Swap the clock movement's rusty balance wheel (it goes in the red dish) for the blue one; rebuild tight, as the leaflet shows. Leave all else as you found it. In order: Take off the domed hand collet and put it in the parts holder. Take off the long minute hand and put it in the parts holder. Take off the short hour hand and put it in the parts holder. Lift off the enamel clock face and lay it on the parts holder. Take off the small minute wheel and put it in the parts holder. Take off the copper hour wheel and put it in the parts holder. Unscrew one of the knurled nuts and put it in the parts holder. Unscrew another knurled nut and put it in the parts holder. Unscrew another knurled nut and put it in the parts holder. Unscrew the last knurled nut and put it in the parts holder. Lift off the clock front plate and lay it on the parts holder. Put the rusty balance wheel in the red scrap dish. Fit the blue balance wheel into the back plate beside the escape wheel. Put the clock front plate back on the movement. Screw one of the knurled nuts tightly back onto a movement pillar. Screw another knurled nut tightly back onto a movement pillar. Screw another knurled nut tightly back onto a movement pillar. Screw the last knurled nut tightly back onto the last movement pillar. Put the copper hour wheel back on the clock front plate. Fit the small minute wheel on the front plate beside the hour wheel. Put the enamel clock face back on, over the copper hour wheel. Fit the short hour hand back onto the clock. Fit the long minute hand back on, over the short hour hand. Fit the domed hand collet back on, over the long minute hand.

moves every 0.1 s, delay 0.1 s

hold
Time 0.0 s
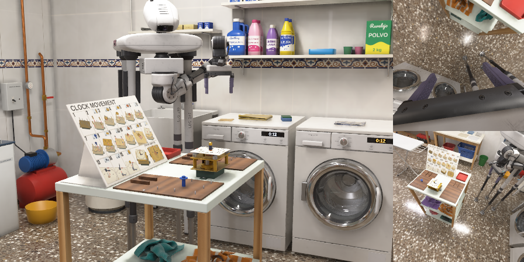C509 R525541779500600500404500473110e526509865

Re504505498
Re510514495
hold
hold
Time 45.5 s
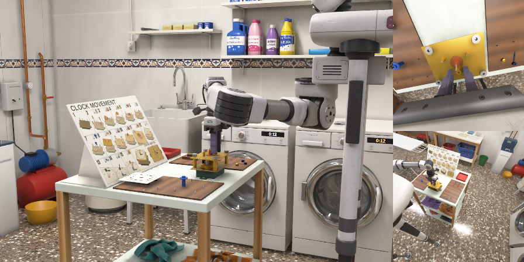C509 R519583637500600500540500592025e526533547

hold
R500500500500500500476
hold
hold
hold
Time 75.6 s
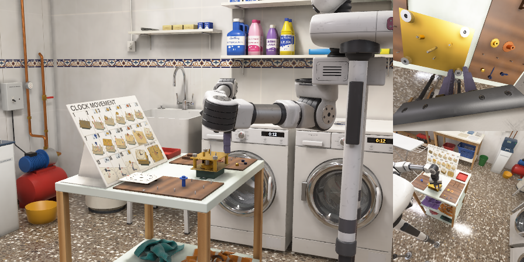C509 R529584647500600501516499599021e518537559

R501500500500562500500
R500500500500563500500
R500500500500563500500
R500500500500558500479
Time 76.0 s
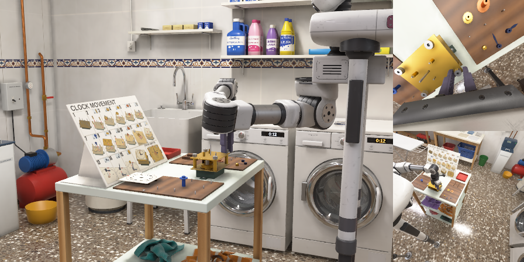C509 R529584647500600500592500540021e517541559

R500500500500537500500
R500500500500515500500
hold
hold
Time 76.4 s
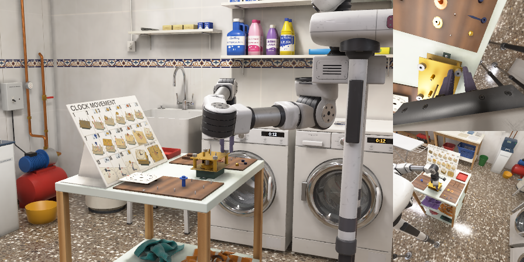C509 R529584647500600500600500508016e517543560

R501500500500500500500
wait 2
R501500500500475500500
R501500500500451500500
R501500500500439500500
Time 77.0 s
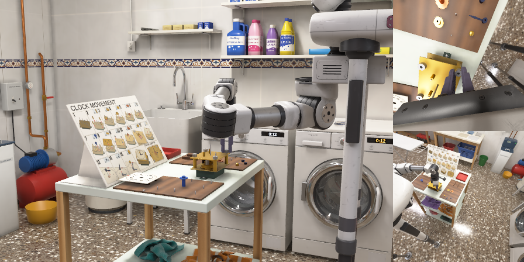C509 R529584647500600501592500539015e517541559

R501500500500438500500
R501500500500437500500
R501500500500438500500
R501500500500438500500
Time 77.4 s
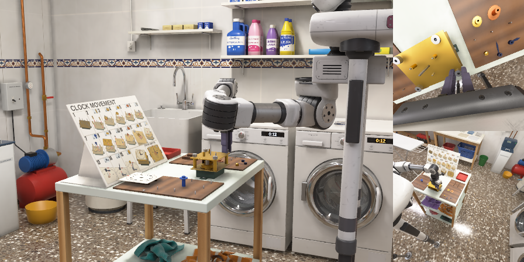C509 R529584647500600501539500592015e518535558

R500500500500438500500
R500500500500438500500
R500500500500438500500
R500500500500437500500
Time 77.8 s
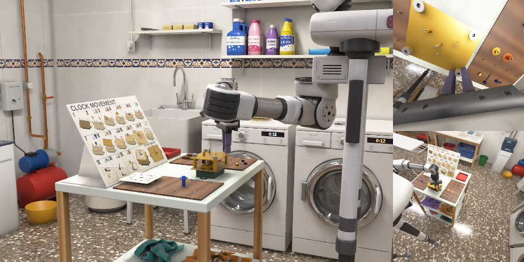C509 R529584648500600500454500589015e520528558

R500500500500437500500
R500500499500438500500
R500500499500438500500
R500500499500438500500
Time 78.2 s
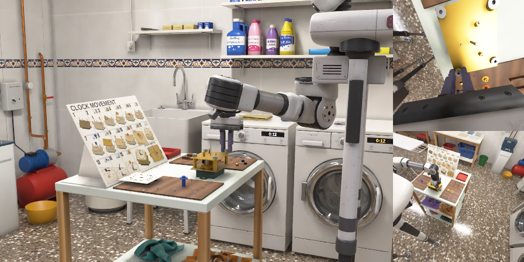C509 R529584648500600500402500521015e521521558

R500500499500438500500
R500499499500438500500
R500499499500438500500e505488501
R500499499500438500500e502497500
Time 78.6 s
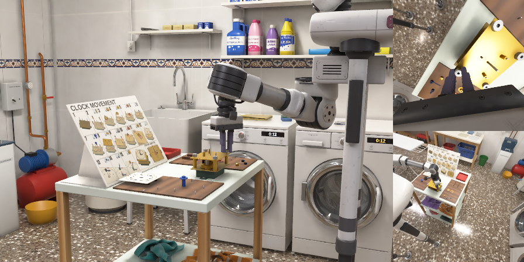C509 R529584648500600501429501430015e524513558

R500499500500437500500e500500501
R501499500500437500500e499503501
R500499500500438500500e501498501
R500499500500438500500e498505500
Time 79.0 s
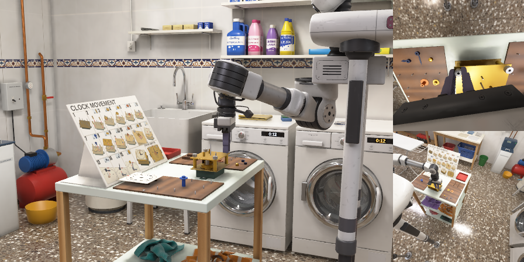C509 R529584647500600501498501400015e524514558

R500499500500438500500
R500499500500438500500e503489502
R500499500500442500510
R500499500500462500507
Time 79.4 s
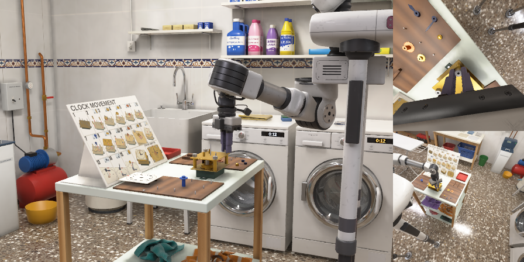C509 R529584647500600500576500434014e525510558

R500499500500488500500
R500500500500521500500
R500500500500546500500
R500500500500558500500
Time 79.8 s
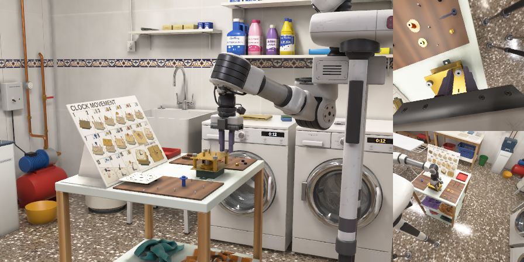C509 R529584647500600501577500436021e524512558

R501500500500560500500e493523498
R501500500500561500500
R500501500499561500500
R500500500499561500500
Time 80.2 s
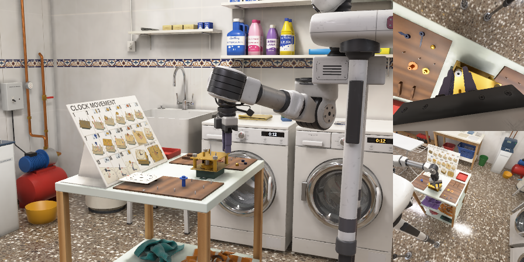C509 R529584647500600500492500400021e522520558

R500500500500561500500e495520500
R500500500500560500500
R500501500500560500500
R500500500500561500500
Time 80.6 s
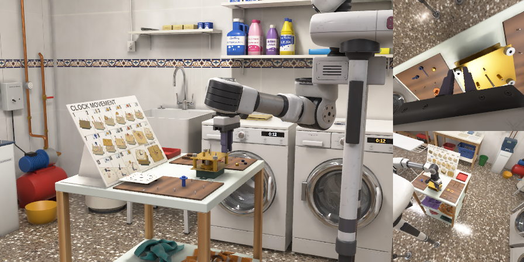C509 R529584647500600500426500433021e520528558

R500500500500561500500e496520501
R500500500500561500500
R501501500500561499500
R500500500500560500500
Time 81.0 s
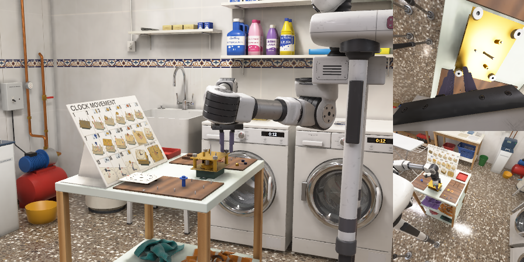C509 R529584647500600501401500513021e518535558

R500500500500560500500
R500500500500561500500e500499501
R500500500500561500500e501494500
R500500500500561500500
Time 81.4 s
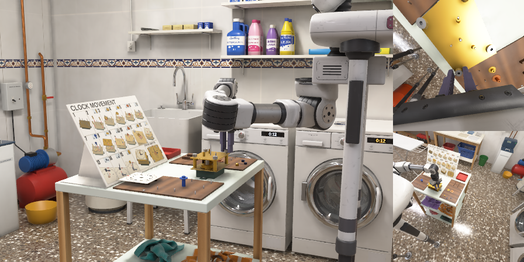C509 R529584647500600501445500583021e518536558

R500500500500560500500
R500500500500560500500e500497501
R500500500500561500500e501492498
R500500500500561500500
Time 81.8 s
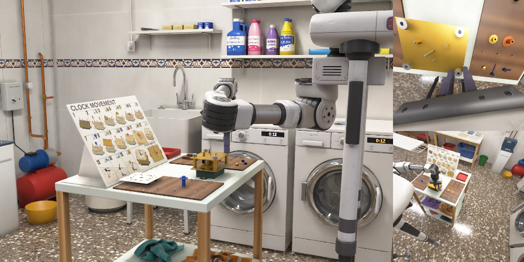C509 R529584648500600501526499596021e518536558

R500501500500557500479
R500500500500537500500
hold
hold
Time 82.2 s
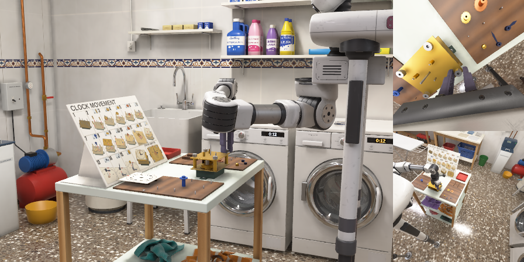C509 R529584647500600501579500561017e518539559

R500500500500500500500
hold
hold
hold
R501500501500476500500
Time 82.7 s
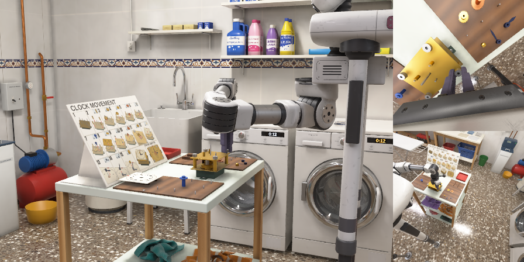C509 R529584647500600500580500560015e518539559

R501500501500452500500
R500500500500440500500
R500500500500439500500
R500500500500439500500
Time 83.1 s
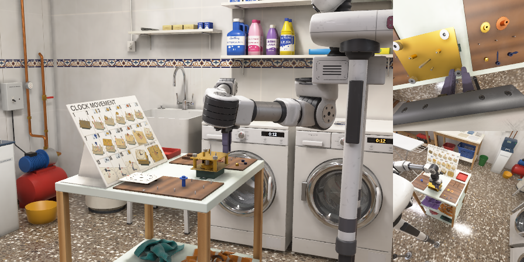C509 R529584647500600501517499598015e519534558

R500499500500440500500
R500499500500440500500
R500499500500439500500
R500499499500439500500
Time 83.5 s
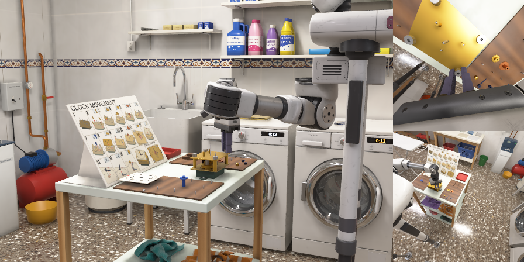C509 R529584648500600501437500578015e520527558

R500499499500439500500e504485500
R500499499500439500500
R500499499500439500500
R500499499499440500500
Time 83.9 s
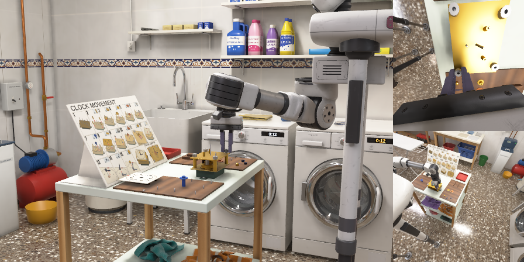C509 R529584648500600501400500503015e522520557

R500499499499440500500
R500499499500439500500
R501499499500439500500e503494500
R501499499500439500500e501499500
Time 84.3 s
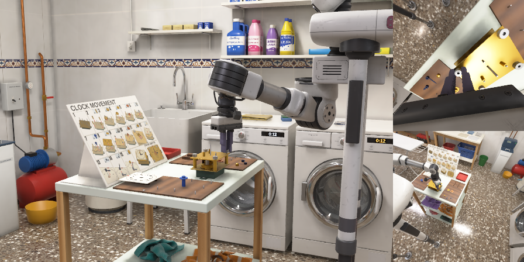C509 R529584648500600501433500426015e524513558

R501500499500440499500e499504500
R501500499500440500500e499502500
R501500500500439500500e500500500
R501499500500439500500e499503501
